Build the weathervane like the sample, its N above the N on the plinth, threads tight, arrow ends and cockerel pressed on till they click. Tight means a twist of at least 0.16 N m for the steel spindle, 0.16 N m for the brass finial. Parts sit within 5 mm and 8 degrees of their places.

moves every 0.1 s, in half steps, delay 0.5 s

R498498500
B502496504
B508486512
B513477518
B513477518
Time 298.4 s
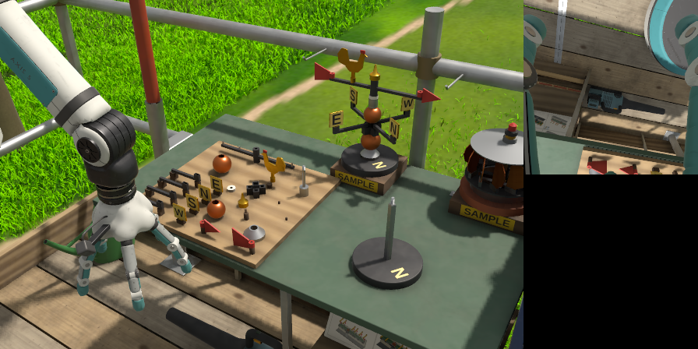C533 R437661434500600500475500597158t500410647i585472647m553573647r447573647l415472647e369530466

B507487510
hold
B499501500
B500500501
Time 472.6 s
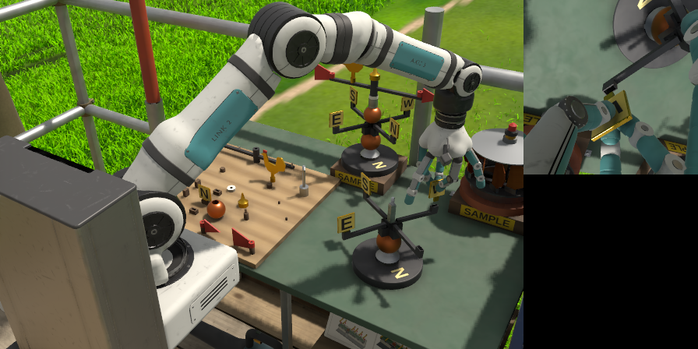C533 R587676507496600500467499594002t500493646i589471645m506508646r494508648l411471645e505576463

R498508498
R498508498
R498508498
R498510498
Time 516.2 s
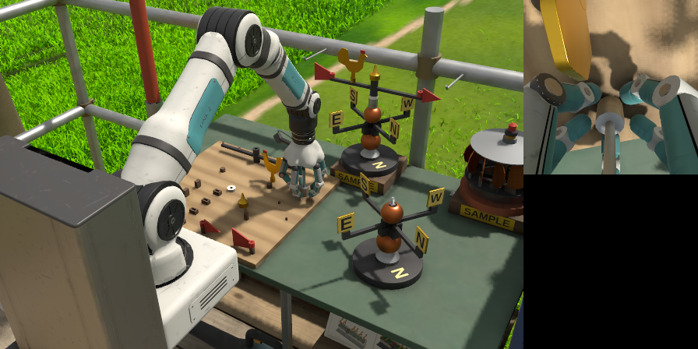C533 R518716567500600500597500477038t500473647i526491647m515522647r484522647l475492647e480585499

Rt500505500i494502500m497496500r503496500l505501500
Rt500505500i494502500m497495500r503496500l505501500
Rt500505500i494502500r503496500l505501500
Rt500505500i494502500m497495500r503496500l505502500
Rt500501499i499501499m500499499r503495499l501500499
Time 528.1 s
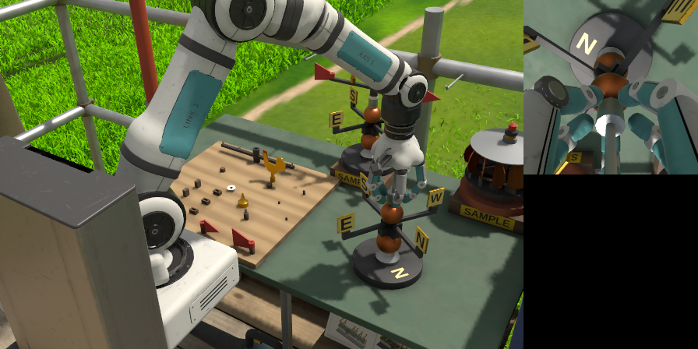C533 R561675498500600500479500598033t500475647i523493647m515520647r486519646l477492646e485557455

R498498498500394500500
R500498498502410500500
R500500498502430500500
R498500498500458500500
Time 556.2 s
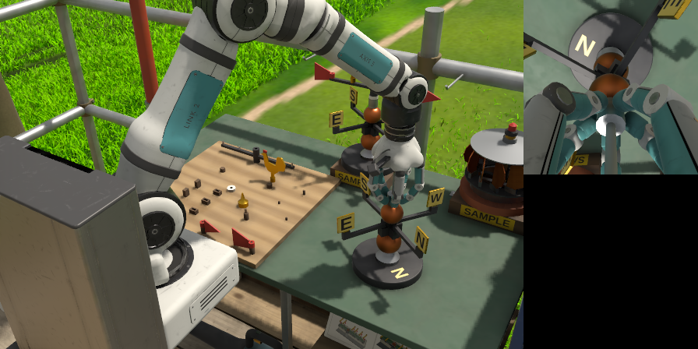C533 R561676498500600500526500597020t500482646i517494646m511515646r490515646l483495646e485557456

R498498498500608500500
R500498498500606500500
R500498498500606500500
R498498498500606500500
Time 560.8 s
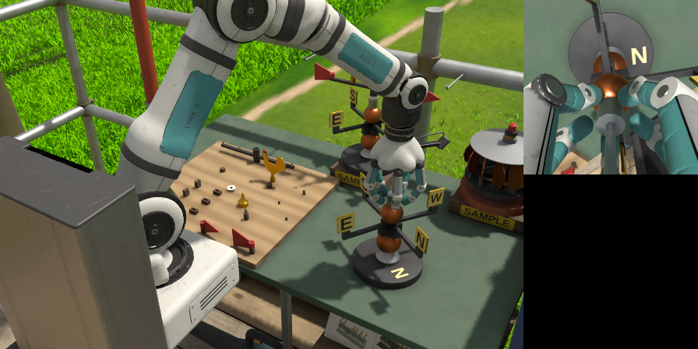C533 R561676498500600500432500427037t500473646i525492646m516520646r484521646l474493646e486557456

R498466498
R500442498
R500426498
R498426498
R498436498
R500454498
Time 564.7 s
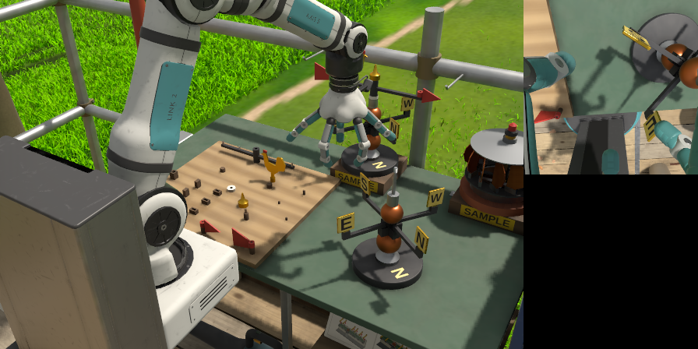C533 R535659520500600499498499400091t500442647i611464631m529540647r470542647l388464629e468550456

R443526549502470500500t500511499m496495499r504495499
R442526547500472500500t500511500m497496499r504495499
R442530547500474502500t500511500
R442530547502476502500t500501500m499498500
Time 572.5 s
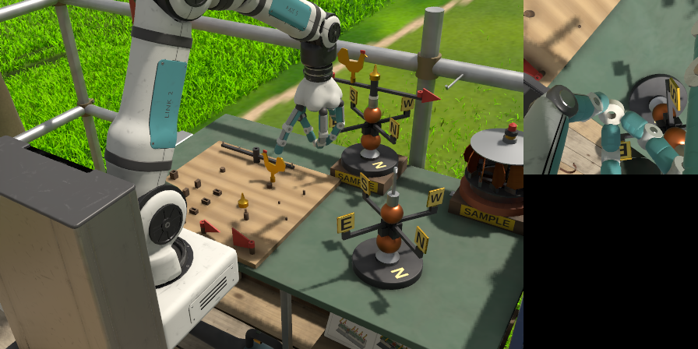C533 R526656527500600500570500428018t500483647i601467639m511514647r490514647l406469643e465549457

R557496449500498498500
R539502463
R522508477t500506497m498497499
R508514488
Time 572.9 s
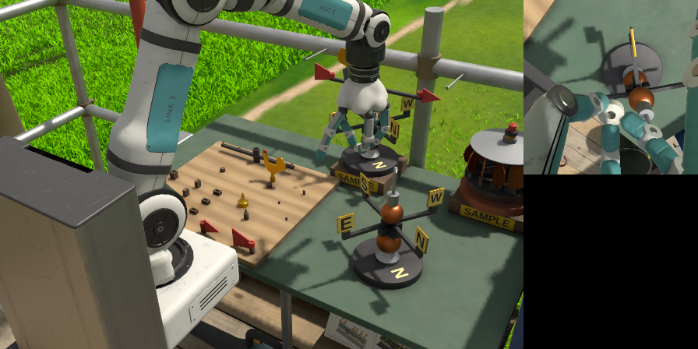C533 R547650510500600500571501430018t500483647i600468640m510514647r489514647l407470643e470550452

R499514496
hold
hold
hold
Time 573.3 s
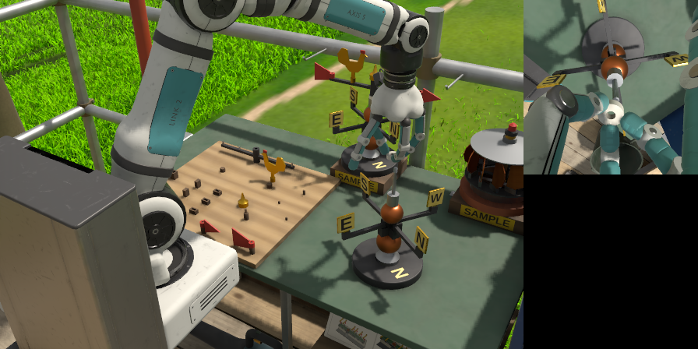C533 R561649498500600500573500431018t500483647i598468641m510514646r489514646l407470643e476552451

hold
hold
R498500500
Rm498496498r503496498
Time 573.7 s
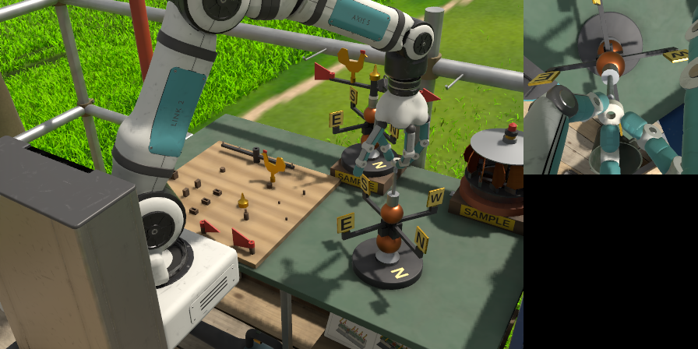C533 R561652497500600500573500431018t500484647i598468641m510515647r489514646l407470643e477552451

R498500498
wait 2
R498500498
R498504498500498502500
R499508496
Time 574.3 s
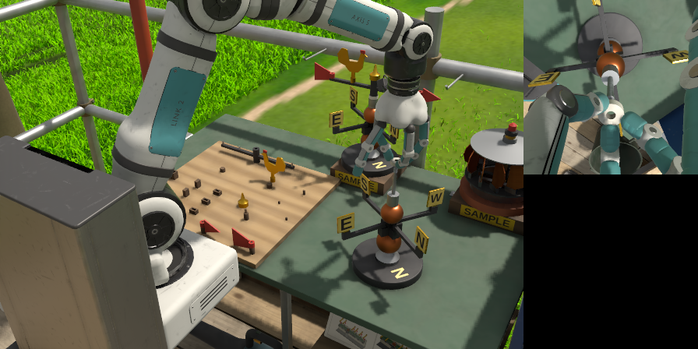C533 R561652498500600500573500431019t500484647i598468641m510514647r489514647l407470643e477552451

R499508496
R498508498
R498508498
R500510498
R500510498
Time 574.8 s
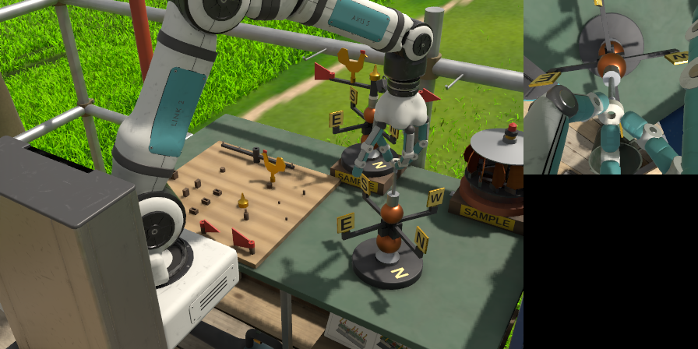C533 R561653498499600500573501432019t500484647i598468641m510514647r489514647l407470643e477552451

R500508498
hold
hold
hold
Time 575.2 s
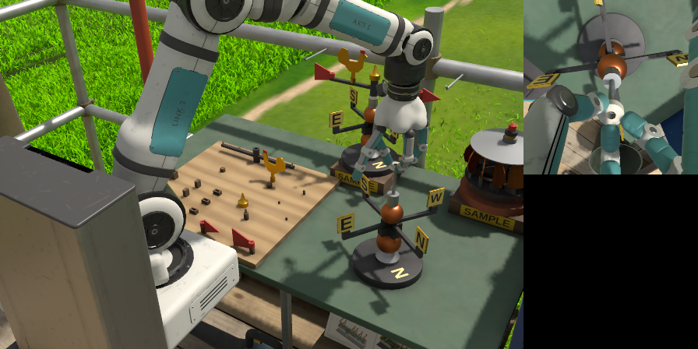C533 R561655497499600500573501432019t500484647i598468641m510514647r489514647l407470643e478552451

R498516498
R498532498
R498546498
R497550496
R499542496
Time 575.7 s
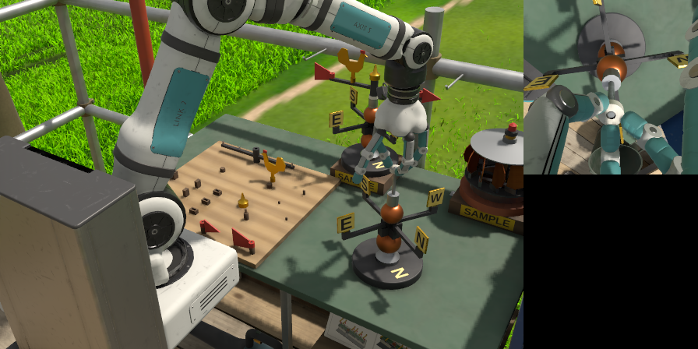C533 R561656497499600500573501432019t500484647i598468641m510514647r489514647l407470643e478553452

R500530498
R498520498
R498514498
R498508498
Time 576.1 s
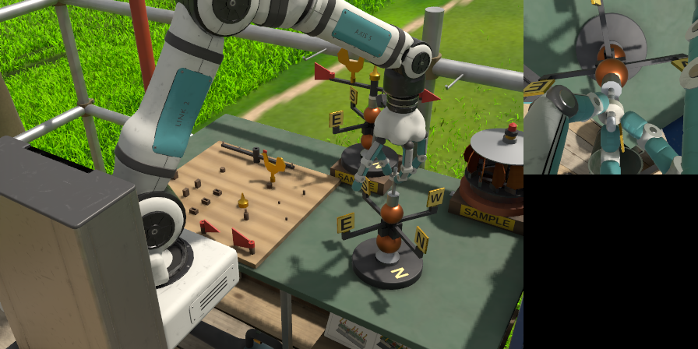C533 R561662498499600500573501432019t500484647i598468641m510514647r489514647l407470643e480554453

hold
hold
Rt500505498i503499498m498497498r502498499
Rt500502499i501500499m499499499r501499499
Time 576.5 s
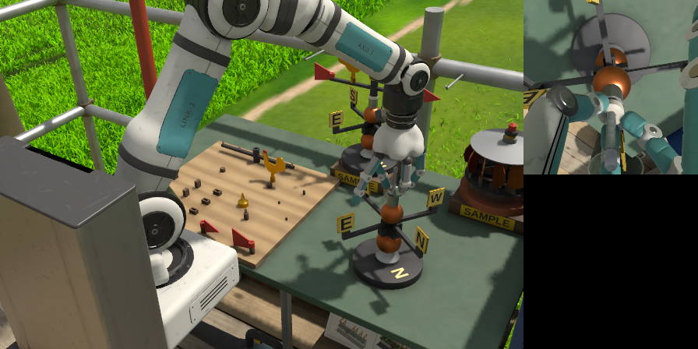C533 R561670497499600500573501432018t500484647i598468641m511514647r490514647l407470643e483556454

Rt500499500i500500501m500501500r499500500
Rr499500500
Rt500499500m501501500r499500500
Rt500499500r499501500
Rt500496500i502499499m502502500r498503500l499500499
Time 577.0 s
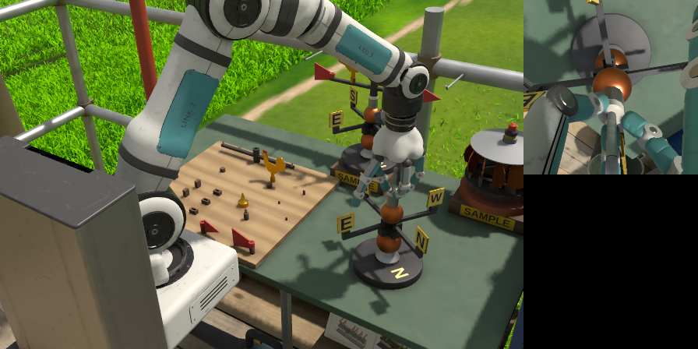C533 R561670498499600500573501432019t500484647i598468641m511514647r490514647l407470643e483556454

Rt500493500i507498495m503505500r497505500l493498496
Rt500493500m503505500r497505500l487496492
Ri507498495l486496491
Ri506498495l489496491
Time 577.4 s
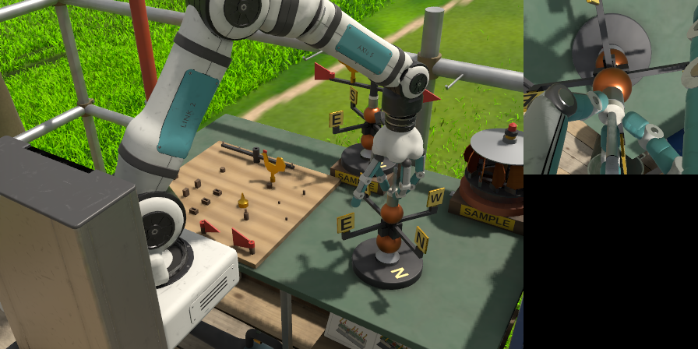C533 R561670498499600500573501432022t500482647i597469642m512516647r488515647l407470643e483556454

Ri506498495l493498494
Rl495498496
hold
Ri504498496
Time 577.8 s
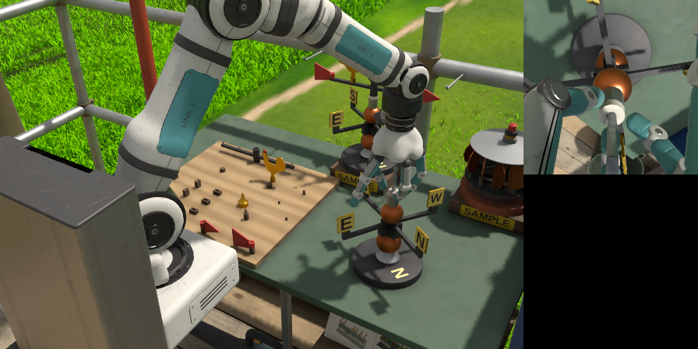C533 R561671497499600500573501432032t500476647i602467638m514519647r486519647l400468639e483556454

Ri504498496
hold
R500496498t500501500m500499500
R500484498
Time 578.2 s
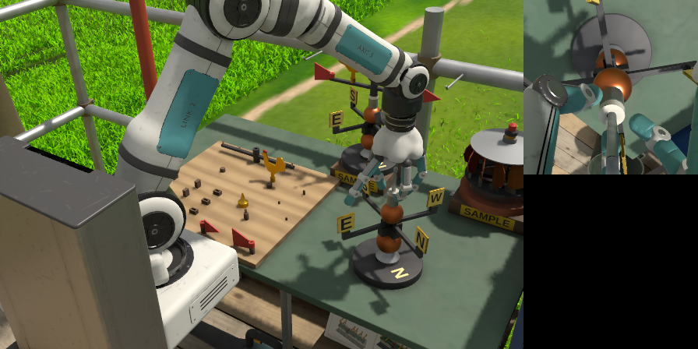C533 R561671498499600500573501432036t500474647i609465633m515521647r485521647l388464630e483556454

R500466498
R498442498
R498422498
R498416498
R498424502500496500500
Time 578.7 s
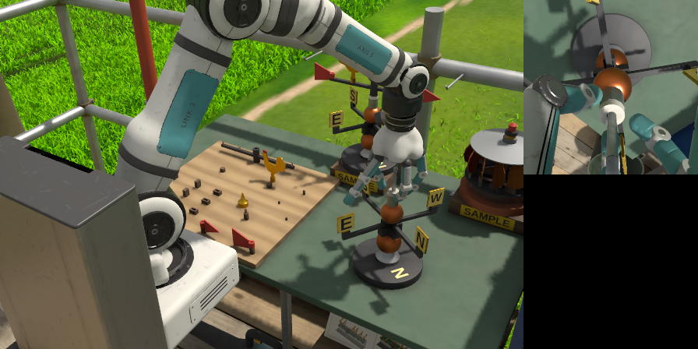C533 R561670498499600500573501432036t500474647i611464631m515521647r485521647l388463630e483556454

R494444511500484500500
R490466522500470500500
R487494535500454500500
R483520546500440500500
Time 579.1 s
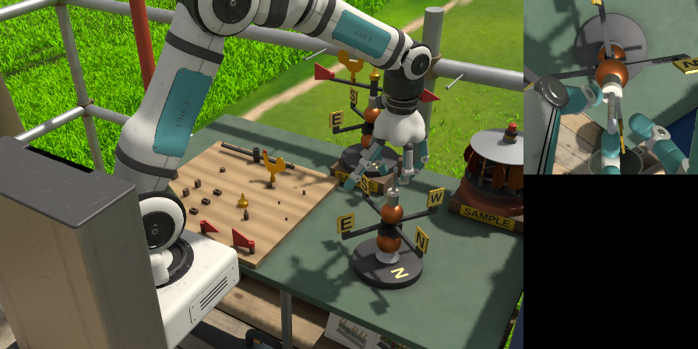C533 R561656498500600500573500432035t500475647i612464630m515520647r485521647l388463630e477552451

R479546555500430500500
R478562560500426500500
R477572558500426500500
R480574551502432500500
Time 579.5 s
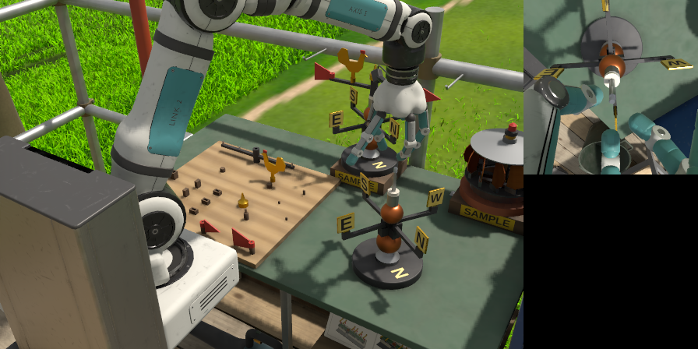C533 R560646501500600500583500445035t500475647i612464630m515520647r485521647l388463630e475552452

R484566540502446500500
R488554529502460500500
R491540518500476500500
R496526509500488500500
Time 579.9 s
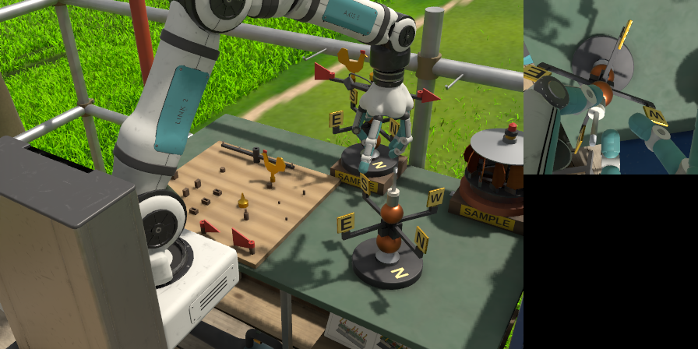C533 R556655512500600500599500487035t500475647i612464630m515520647r485521647l388463630e478554457

R498512502502494500500
hold
hold
hold
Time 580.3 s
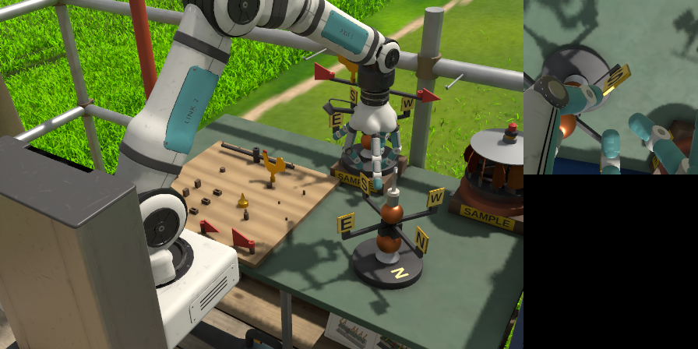C533 R552670522500600500595500532035t500475647i612464630m515520647r485521647l388463630e482559465

hold
hold
R498510500t500504500m497496500r503497500
R498522502500502500500t500506500m496495500r503495500
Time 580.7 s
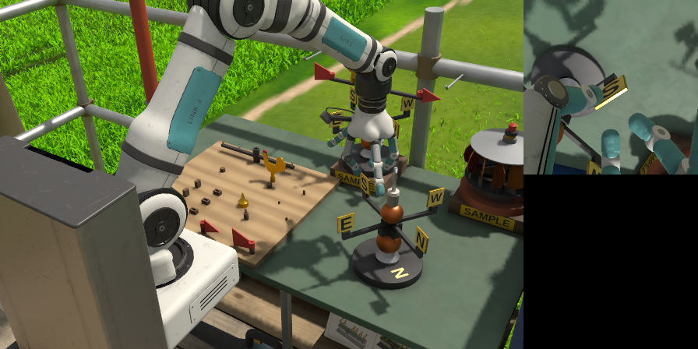C533 R552673523500600500594500535035t500475647i612464630m515520647r485521647l388463630e483560465

R498530502t500506500r503495500
R498532500t500502499i501500499m498497499r502498499
R498526498t500506497i499500501m496495497r504495497l502501502
R500518498t500501500i502500498m499499500r501498500l500500499
Rl499500499
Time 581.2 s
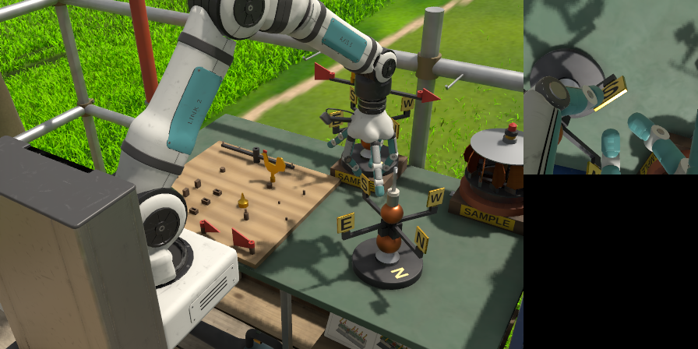C533 R552674524500600500594500535031t500477647i612464630m514519647r486520647l388463630e483560466

R499502496m501501501
Ri503499497
hold
Rt500502500i502499498m499498500r502498500
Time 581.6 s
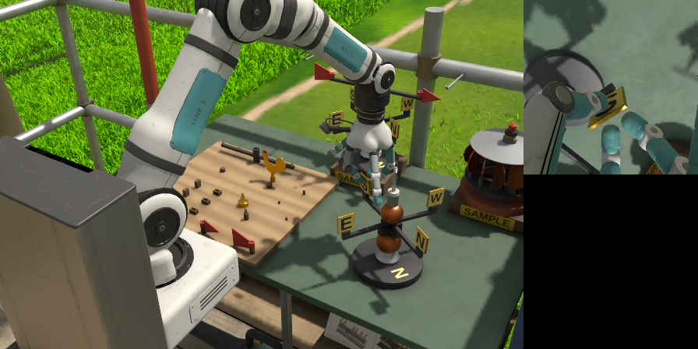C533 R552681524500600500594500534017t500484645i611464631m510513646r490514646l389464631e486562468

Rt500505500m497496500r504496500
Rt500505500r504496500
Rt500505500m496495500r504495500
Rt500505500m496495500r504495500
Rt500505500m496495500r504495500
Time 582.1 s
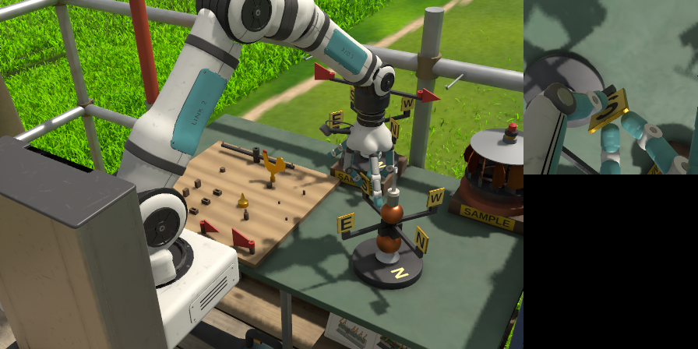C533 R552681524500600500594500534020t500482647i612464630m511514647r489514647l387463629e486562468

Rt500505499m495494501r505493501
Rt500502499
Rt500505497i499500500m495495495r504495495l503501503
Rt500506496i496501503m495495493r505494492l506502505
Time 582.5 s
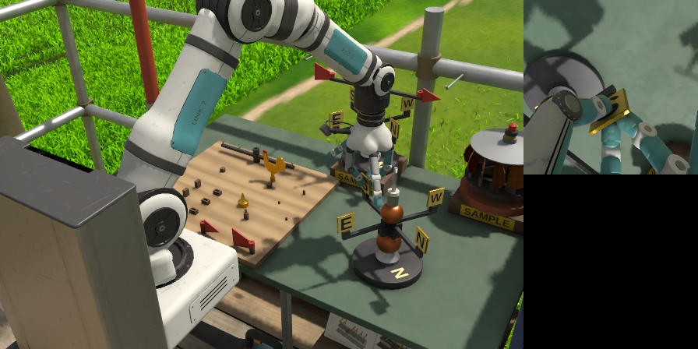C533 R552681524500600500594500534007t500489647i612464630m507509648r493509648l387463629e486562468

Ri494502505l506502505
Ri496501503r505496495l506502505
Ri498501501r504495496l506502505
Rl506502505
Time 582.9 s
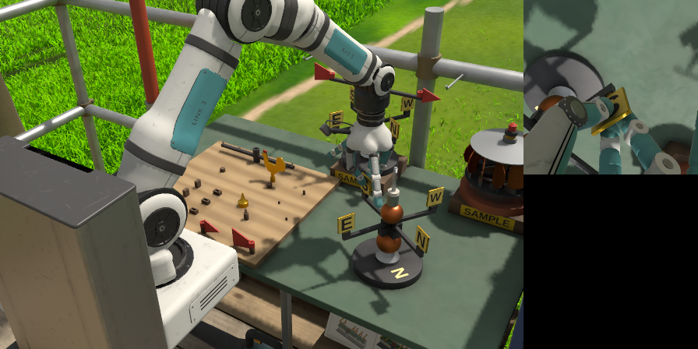C533 R552681524500600500594500534003t500490647i611464631m506506650r494506651l387463629e486562468

Rt500504498i501500499l506502504
hold
Rr504495497l504501502
Rl505501503
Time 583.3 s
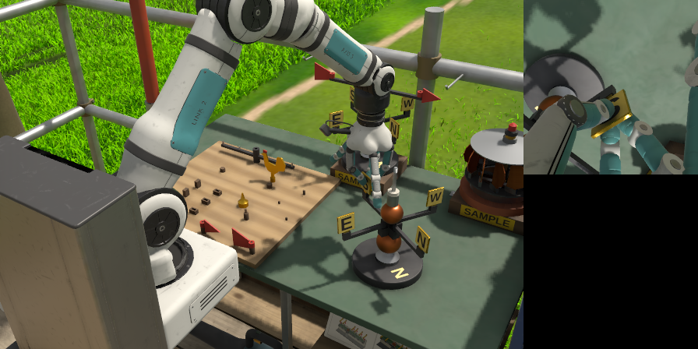C533 R552681524500600500594500534003t500492646i602467638m506508648r494508648l394466635e486562468

Rl505502503
R498500498
hold
hold
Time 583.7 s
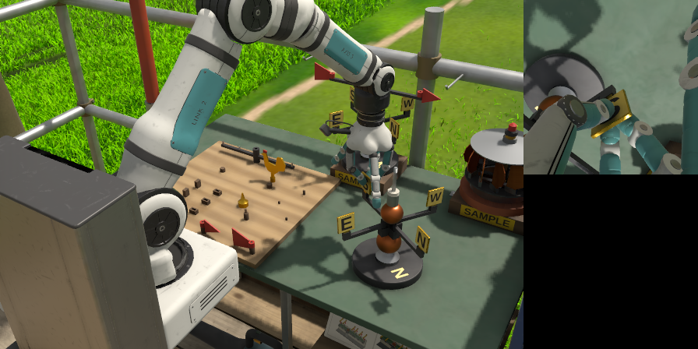C533 R552681524500600500594500534003t500491646i598468642m506508647r494508648l401468640e486562468

hold
hold
Rt500503498i503499498m497497498r503497498
Rt500501500i501500500m499499500r500499500
Rt500499500m500501500r500501500
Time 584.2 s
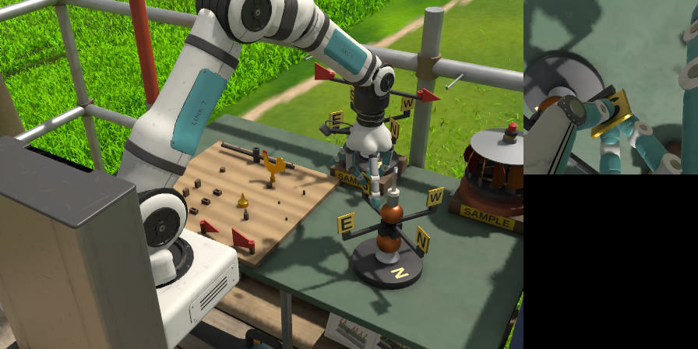C533 R552681524500600500594500534003t500491646i597468642m506508647r494508648l406470643e486562468

Rr500501500
Rt500499499m501501499r500501499
Rt500499499i499500501r499501499
Rt500495500i500499500m502503500r498503500l499500499
Rt500492500i507498495m503506499r496506499l491497494
